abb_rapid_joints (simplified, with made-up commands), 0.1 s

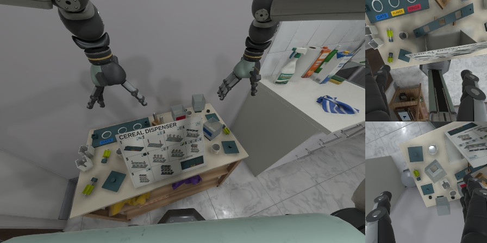R joints 138 30 -135 89 -75 41 47, 571 -274 389, 0 0 -100, 0 100 0, 126, tips 0 -75 145, 23 74 147, 0 74 147, -23 74 147. L joints 148 29 -129 107 -71 45 -112, 488 191 426, 0 0 -100, 0 -100 0, 126, tips 0 76 145, 23 -101 131, 0 -74 147, -23 -101 131. Torso joints 734. Base. Head -3 48. Camera 134 -5 709, 66 -4 -75, -6 -100 0
T_ROB_R: MoveAbsJ [138.5,30.0,-135.5,88.7,-75.0,40.8,47.4], v10, fine, tool0;
T_ROB_R: g_MoveTo 126.1;
T_ROB_R: Set_thumb [0.0,-75.3,145.1];
T_ROB_R: Set_index [23.0,73.6,146.7];
T_ROB_R: Set_middle [0.0,73.6,146.7];
T_ROB_R: Set_ring [-23.0,73.6,146.7];
T_ROB_L: MoveAbsJ [148.2,29.2,-128.9,107.1,-71.5,44.9,-112.2], v10, fine, tool0;
T_ROB_L: g_MoveTo 126.1;
T_ROB_L: Set_thumb [0.0,75.8,144.9];
T_ROB_L: Set_index [23.0,-101.1,130.6];
T_ROB_L: Set_middle [0.0,-74.0,146.6];
T_ROB_L: Set_ring [-23.0,-101.1,130.6];
Set_torso [733.9];
Set_base [0.0,0.0,0.0];
Set_head [-3.4,48.1];

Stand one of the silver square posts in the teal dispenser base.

T_ROB_L: MoveAbsJ [147.7,28.9,-128.8,106.7,-71.3,44.7,-111.6], v20, fine, tool0;
T_ROB_L: Set_thumb [0.0,72.8,144.9];
T_ROB_L: Set_index [23.0,-102.8,128.7];
T_ROB_L: Set_middle [0.0,-71.0,146.5];
T_ROB_L: Set_ring [-23.0,-102.8,128.7];
Set_base [0.0,-0.1,0.0];
Set_head [-3.4,47.9];
